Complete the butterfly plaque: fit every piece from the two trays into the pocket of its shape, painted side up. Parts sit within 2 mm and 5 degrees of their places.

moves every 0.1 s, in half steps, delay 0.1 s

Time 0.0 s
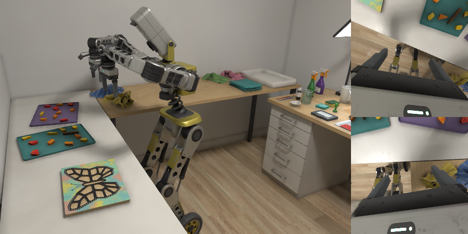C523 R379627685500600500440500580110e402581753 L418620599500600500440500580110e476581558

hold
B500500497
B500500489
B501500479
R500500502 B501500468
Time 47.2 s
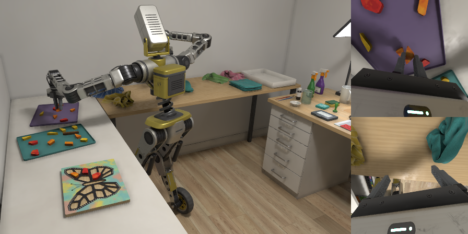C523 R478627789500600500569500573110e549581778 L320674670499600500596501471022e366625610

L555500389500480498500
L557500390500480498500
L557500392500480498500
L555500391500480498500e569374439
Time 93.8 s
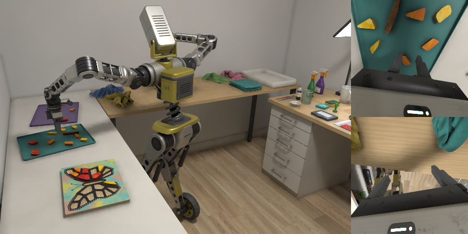C523 R485627772500600500566500575110e557580763 L343674598501600499545499411035e396590568

L432520571502552502500
L446518554500540502500
L461514538500526502500
L477510526500516502500
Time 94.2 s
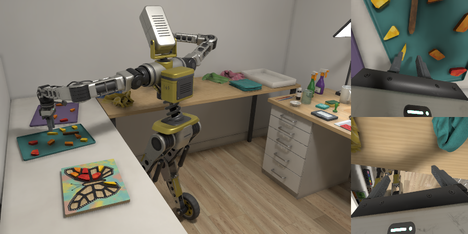C523 R485627772500600500566500575110e557580763 L329679612501600500511500401035e389619574

hold
hold
hold
hold
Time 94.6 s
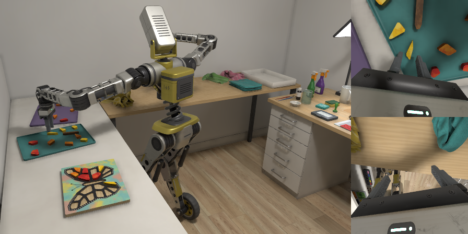C523 R485627772500600500566500575110e557580763 L327679614500600499507499400035e388621575

L500508502502500500495
L498516502
L498522502500500500495
L500522500
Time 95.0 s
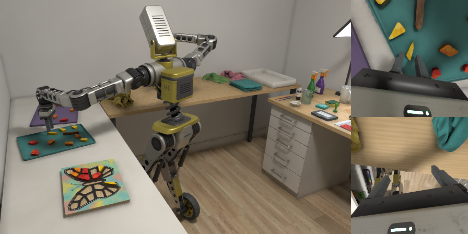C523 R485627772500600500566500575110e557580763 L327682614500600500507500400025e388622576

L500518500
L500512500
L500506500
L500502500500500500495
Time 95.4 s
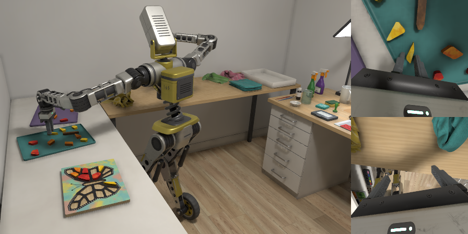C523 R485627772500600500566500575110e557580763 L327685614500600500507500400025e388624576

hold
L500500500500500500495
hold
L500500500500500500495
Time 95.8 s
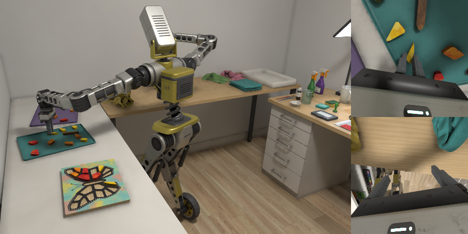C523 R485627772500600500566500575110e557580763 L327685614500600500506500400015e388624576

hold
L500496500500500500496
L500482500500500500505
L500466498500498500500
L509460491500490500500
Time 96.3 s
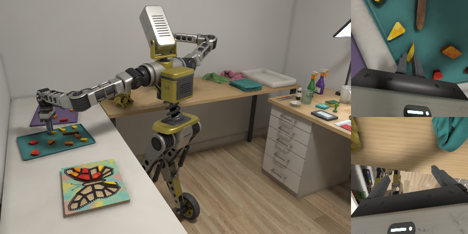C523 R485627772500600500566500575110e557580763 L327682614500600500507500400014e388622575

L518464482500480500500
L534470468500462500500
L547474457500446500500e527354471
L558482448500434498500e538346484
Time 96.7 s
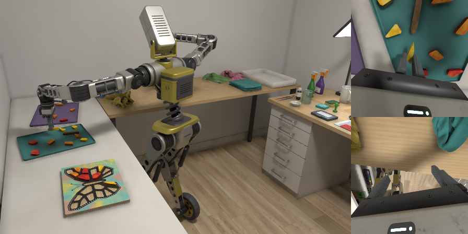C523 R485627772500600500566500575110e557580763 L334675608500600499533499406014e392601569

L565490439502426498500e545372493
L568496435502424498500e549402495
L566498435500424500500
L566500437500424500500
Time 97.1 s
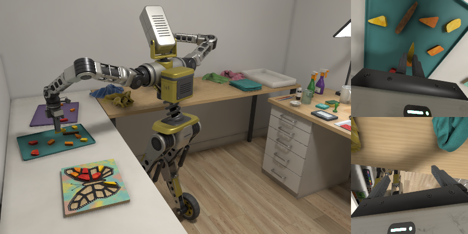C523 R485628772500600500566500575110e557580763 L348673595499600500579501438014e402578568

L566500437500426498500
L566500437500426498500
L567500437500426498500
L567500437498426498500e537458510
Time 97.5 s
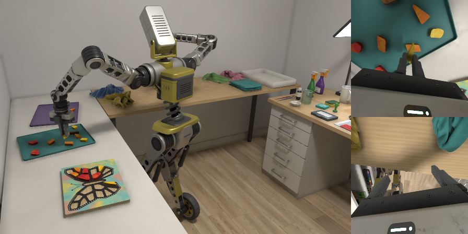C523 R485627772500600500566500575110e557580763 L363673581500600501600501490014e412567568

L566500437498424498500e533462512
L566500437500424500500e533468508
L566500437500426500500e534474504
L566500437500426498500e532480504
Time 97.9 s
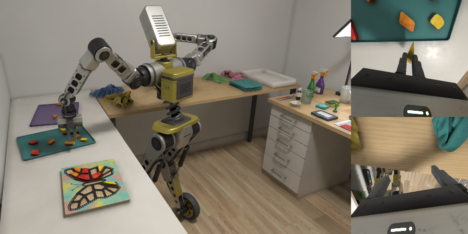C523 R485627772500600500566500575110e557580763 L378673567499600500589500546014e420560570

L566500437500426498500
L566500437500426500500
L565500439500426500500
L566500437500426498500
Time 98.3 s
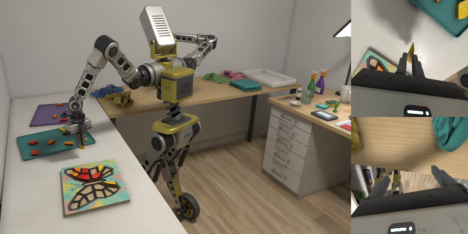C523 R485627772500600500566500575110e557580763 L392673554499600500550500587014e428558570

L566500437498426498500e523496497
L566500437498426500500e531500491
L566500437500426500500e538506486
L566500437500426500500e534510486
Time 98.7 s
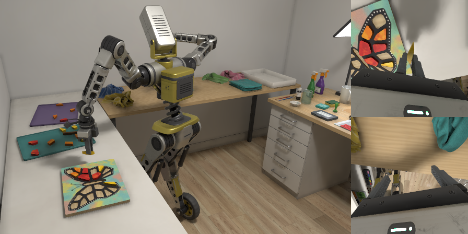C523 R485627772500600500566500575110e557580763 L407673540499600500495500600014e435558567

L566502437500426498500e534512486
L565508439500424498500e534520482
L565516439500426500500e535526478
L559520444500434500500e531528477
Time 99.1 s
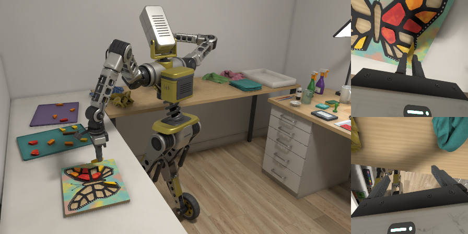C523 R485628772500600500566500575110e557580763 L421675527500600500442500581014e443562563

L550520451498444498500e529530479
L536516466498460498500e524524485
L520510480500476500500
L509504491500488500500
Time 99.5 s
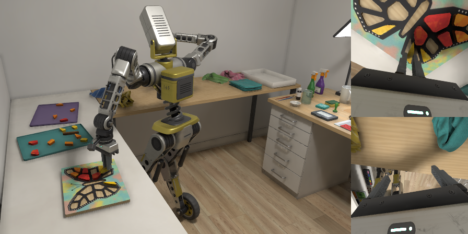C523 R485627772500600500566500575110e557580763 L430679519500600500419500559014e448567560

L502502496
hold
L500500500
hold
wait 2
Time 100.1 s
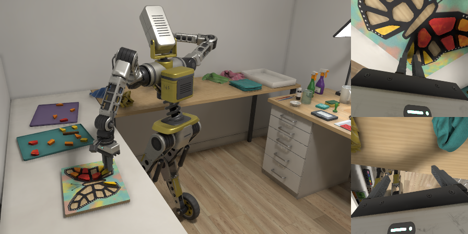C523 R485627772500600500566500575110e557580763 L430679518500600500418500557014e448568560

L500498502
hold
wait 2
L498506498
L498512498500502500500
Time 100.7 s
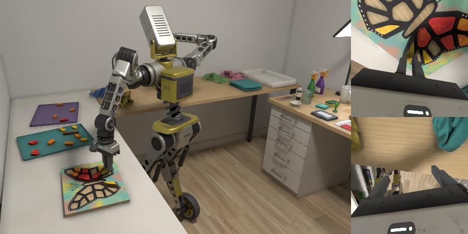C523 R485627772500600500566500575110e557580763 L430679519500600500418500557014e448568559

L498516500
L500516500
L500512500
L500510500
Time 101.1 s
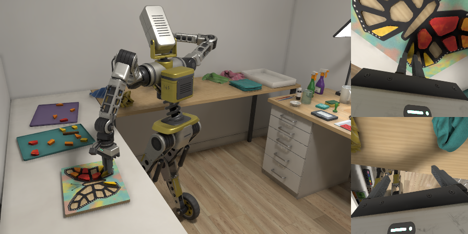C523 R485627772500600500566500575110e557580763 L430682518500600500419500558014e448570558

L500508500
hold
hold
L500502500500500500514
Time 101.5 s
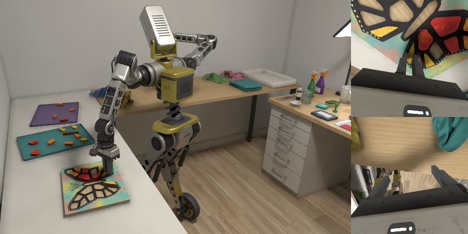C523 R485627772500600500566500575110e557580763 L430683518500600500419500558014e448571558

L500502500500500500506
L500498500500500500495
L500484500
L498470502
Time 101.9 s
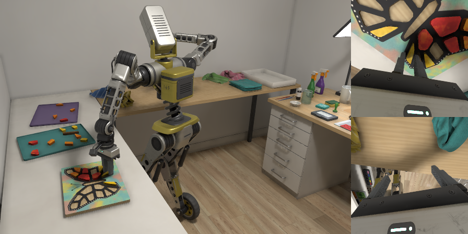C523 R485627772500600500566500575110e557580763 L430682518500600500419500558023e448570558

L485466506500508500500
L468470513500518500532
L443474524500532500500
L420478535500546500500e464482512
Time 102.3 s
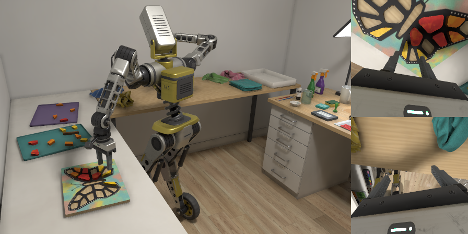C523 R485627772500600500566500575110e557580763 L423675521500600500427500569055e446565561

L401486543500558500500e453490509
L392494546500564500500e449498504
L388498548500564500500e450506500
L388500548502564500500e448512498
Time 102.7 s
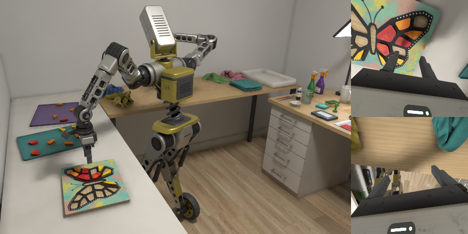C523 R485627772500600500566500575110e557580763 L400673531501600500465501594055e435564562

L388500548502564502500
L388500548500564502500
L388500548500564500500
L388500548500564500500
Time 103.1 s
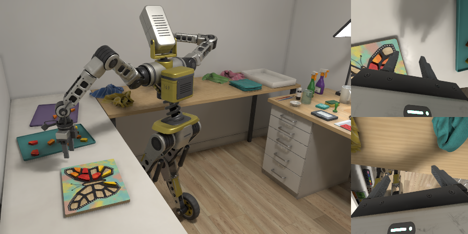C523 R485627772500600500566500575110e557580763 L375673541501600500514500599055e424569561

L388502548500564502500e439542501
L388504548500564502500e435548505
L388510548500564500500
L388516548500564502500
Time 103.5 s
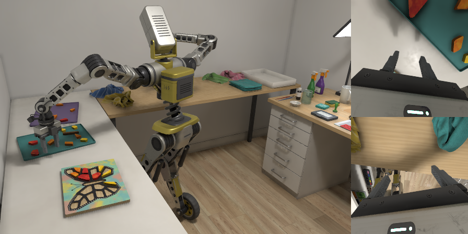C523 R485627772500600500566500575110e557580763 L350674551501600500559500581055e410581562

L399522543500558502500
L413522536500548502500
L441518525500534502500
L464512514500520502500
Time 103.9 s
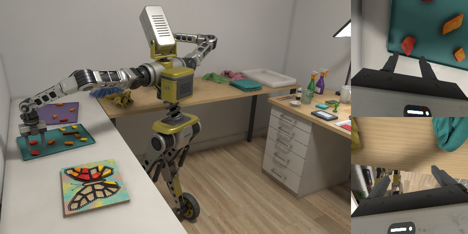C523 R485627772500600500566500575110e557580763 L332679559500600500584499554055e398596565

L483504506500510502500
hold
L498500500
hold
hold
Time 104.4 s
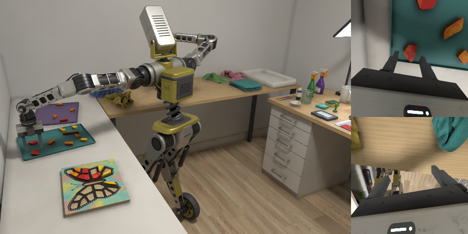C523 R485627772500600500566500575110e557580763 L330679560500600500586500550055e397598565

L500508500500500500495
L500516502
L500522502500500500495
L498522500
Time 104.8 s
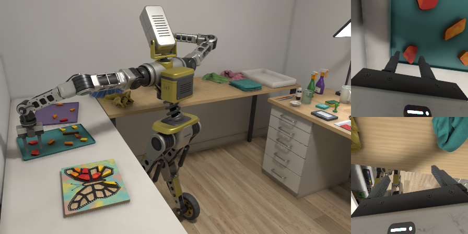C523 R485627772500600500566500575110e557580763 L329682560500600500586500550045e396600566

L500518500
L500512500
L500506500
L500502500500498500495
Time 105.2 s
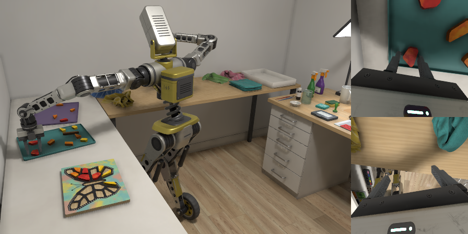C523 R485627772500600500566500575110e557580763 L329685560500600500586500550045e395601566

hold
L500500500500500500495
hold
L500500500500500500495
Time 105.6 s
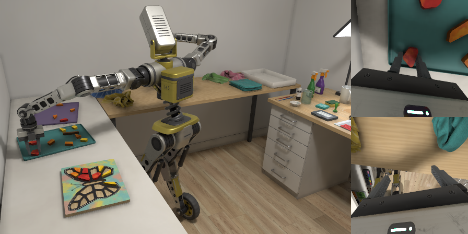C523 R485627772500600500566500575110e557580763 L329685560500600500586500551035e395601566

hold
L500496500
L500482500
L502466498500500500495
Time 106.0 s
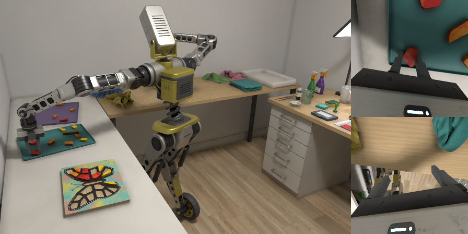C523 R485627772500600500566500575110e557580763 L329684560500600500586500551034e396600566

L513460489500492500500
L527464477500480498500
L549470459500464498500
L569474443500450500500
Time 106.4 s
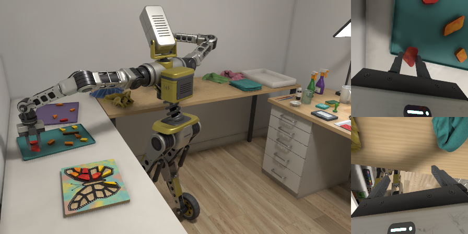C523 R485627772500600500566500575110e557580763 L335676555500600500577500563033e401592564

L585482429500438500500
L593490422500432498500
L596498418500430498500
L598500418500430500500e545466491
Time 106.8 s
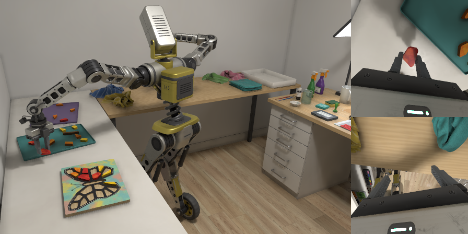C523 R485627772500600500566500575110e557580763 L355674539500600500538500593033e412581561

L596498418500430500500e548476489
L596498418500430500500e557492480
L596500420500430500500e563504475
L596500420500430498500e563512477
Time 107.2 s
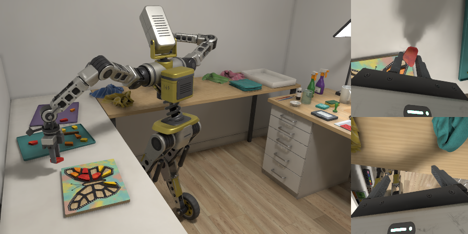C523 R485627772500600500566500575110e557580763 L376673521499600500485500599033e425578557

L596502418500430498500e557518480
L598504418500430498500e548520483
L596508418500430500500e548530481
L593514422500432500500e553546480
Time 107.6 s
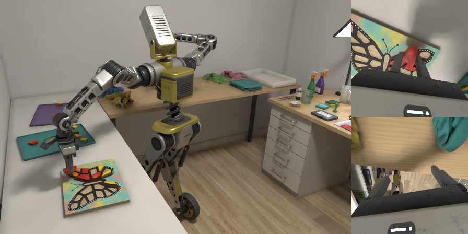C523 R485627772500600500566500575110e557580763 L398674504500600501436499577033e437583552

L587518429500438498500e542552483
L573520438498448498500e534552488
L551516455498462498500e521542492
L531512473500476500500e511530495
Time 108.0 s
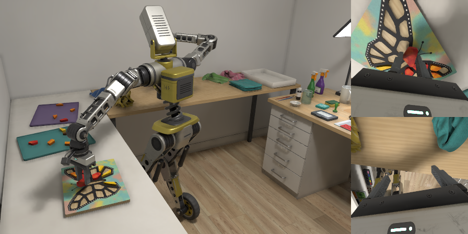C523 R485627772500600500566500575110e557580763 L414678491500600501411500546033e444594549

L513504487e506514499
L504502496498498500500
hold
hold
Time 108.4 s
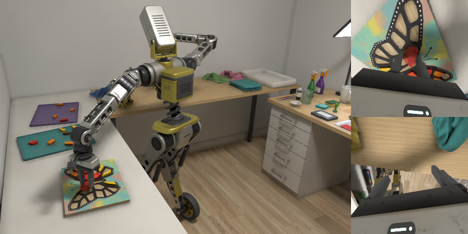C523 R485627772500600500566500575110e557580763 L416679489500600500409500542033e445596549

L500504500500502500500
L500508500500504500500
L498512500
L498514500500502500500
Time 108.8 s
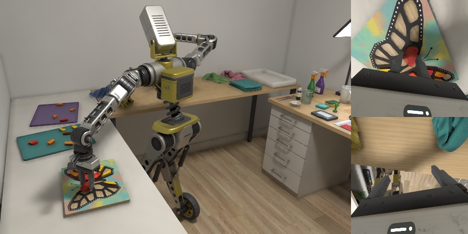C523 R485627772500600500566500575110e557580763 L416681489500600500410500544033e445597549

L500514500
L500510498
L500506498
L500504500
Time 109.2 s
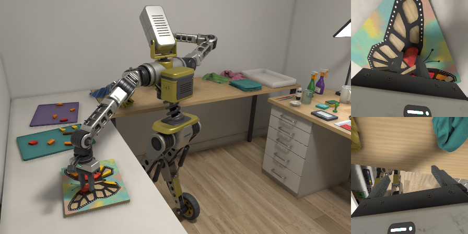C523 R485627772500600500566500575110e557580763 L416683489500600500410500544033e445599549

hold
hold
hold
L500500500500500500514
L500500500500500500506
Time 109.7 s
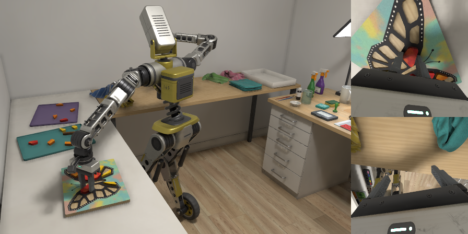C523 R485627772500600500566500575110e557580763 L416683489500600500410500544045e445599549

hold
hold
L500492500
L500478500
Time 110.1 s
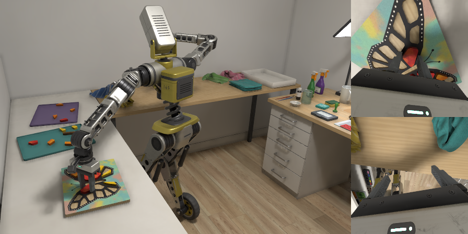C523 R485627772500600500566500575110e557580763 L416683489500600500410500544039e445599549

L497468508500504500500
L489466523500512500500
L479472544500526500506
L468476569500542500500
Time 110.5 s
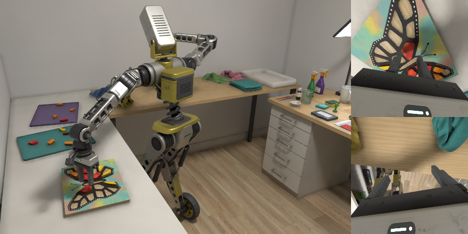C523 R485627772500600500566500575110e557580763 L413676494500600499415500553042e447590550

L457482592502556500500e512438519
L450488605502564500500
L447496613500568500500
L445500615500568500500
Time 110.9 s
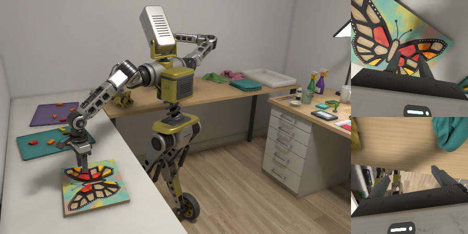C523 R485627772500600500566500575110e557580763 L402673516500600499448501585045e449578554

L445500613502568500500
L445500613502568500500
L447500615502568500500
L447500615502568500500
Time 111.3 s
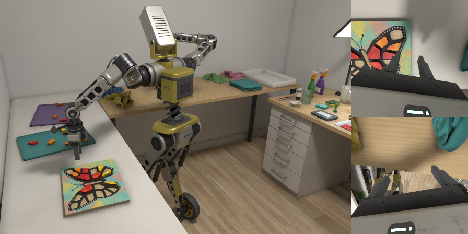C523 R485627772500600500566500575110e557580763 L390673541500600500497500600045e445574556

L447500613500568500500
L447500613500568500500
L447500613502568500500
L447502613502568500500
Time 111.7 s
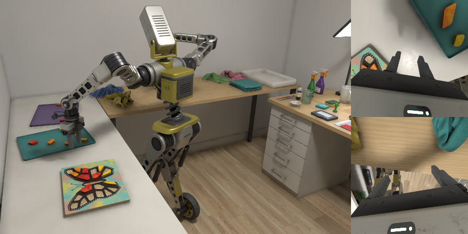C523 R485627772500600500566500575110e557580763 L378673565500600500547500588045e435574557

L445502613500568500500
L445500613500566500500
L447500611502566500500
L447500611502568500500
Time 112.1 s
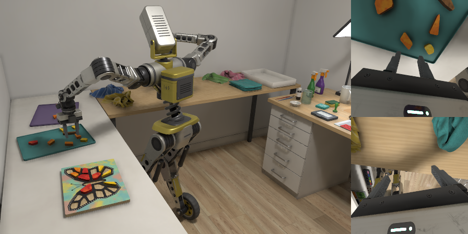C523 R485627772500600500566500575110e557580763 L366673590500600500585500553045e419581558

L445500613500568500500
L445500613500568500500
L447500613500568502500
L447500613500568502500
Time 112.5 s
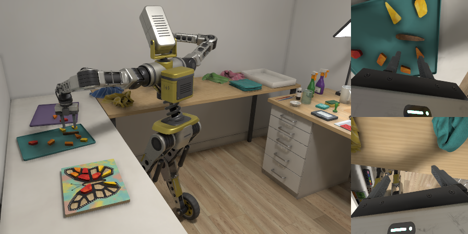C523 R485627772500600500566500575110e557580763 L354673614500600500600500504045e400596563

L445502613500568500500
L445502613502568500500
L445506613502568502500e433586593
L447514613500568502500
